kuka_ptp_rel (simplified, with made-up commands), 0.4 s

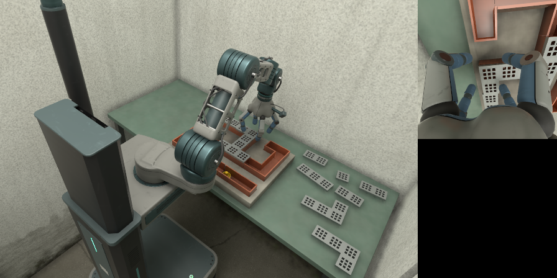R joints 79 -81 31 91 -2 58 -124, 515 -140 96, -2 2 -100, -61 79 2, 89, tips 0 -54 157, 54 0 158, 0 54 158, -54 0 158. Torso joints 565. Base. Camera -384 -527 857, 61 43 -66, 62 -78 6

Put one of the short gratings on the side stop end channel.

PTP_REL {A1 -3.54, A2 13.54, A3 5.23, A4 -8.90, A5 0.57, A6 3.43, A7 15.52}
GRIP(92.4)
